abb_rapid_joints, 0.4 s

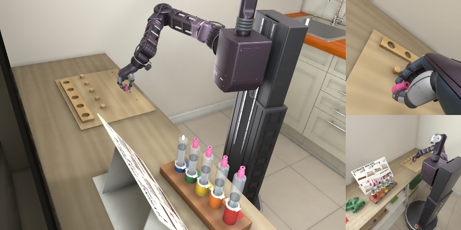R joints 107 55 -121 124 48 -63 87, 485 -184 118, 1 -1 -100, 100 -7 1, 9, tips 13 28 104, 20 50 105, 5 49 105, -9 36 47, -18 35 43. Torso joints 632. Base. Camera 641 974 765, -26 -78 -56, -96 28 6
MoveAbsJ [106.6,55.0,-121.2,124.3,47.9,-63.5,87.5], vmax, fine, tool0;
g_MoveTo 9.1;
Set_thumb [12.8,27.7,104.0];
Set_index [19.5,49.5,104.8];
Set_middle [4.5,49.3,105.2];
Set_ring [-8.9,35.7,46.8];
Set_little [-18.3,34.9,42.6];
Set_torso [631.8];
Set_base [0.0,0.0,0.0];

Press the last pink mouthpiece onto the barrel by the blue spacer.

MoveAbsJ [107.3,44.0,-116.7,128.4,51.5,-62.7,85.3], vmax, fine, tool0;
g_MoveTo 0.0;
Set_thumb [13.7,41.4,99.2];
Set_index [18.5,43.6,102.6];
Set_middle [5.0,41.5,102.2];
Set_ring [-9.0,36.0,46.5];
Set_little [-17.7,34.0,43.3];
Set_base [-0.1,0.0,0.0];
